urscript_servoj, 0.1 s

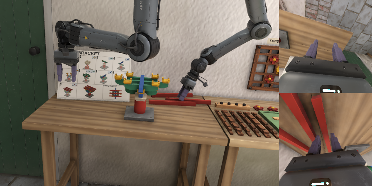R joints -3 44 -42 86 -32 -22 19, 308 -249 51, 19 32 -93, -86 50 0, 35. L joints -6 -5 30 107 -8 -98 -52, 348 406 212, 0 0 -100, 50 87 1, 49. Torso joints 774. Base. Camera -670 707 508, 79 -53 -32, -54 -84 7
servoj([-0.0481, 0.7690, -0.7365, 1.5018, -0.5566, -0.3923, 0.3243]) # right
rq_move(161) # right
servoj([-0.1105, -0.0852, 0.5208, 1.8597, -0.1370, -1.7179, -0.9099]) # left
rq_move(123) # left
set_torso([0.774])
set_base([0.000, 0.000, 0.0000])

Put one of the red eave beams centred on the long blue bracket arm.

servoj([-0.0052, 0.7035, -0.7565, 1.4531, -0.5579, -0.4237, 0.3097]) # right
servoj([-0.1099, -0.0857, 0.5216, 1.8594, -0.1370, -1.7184, -0.9107]) # left
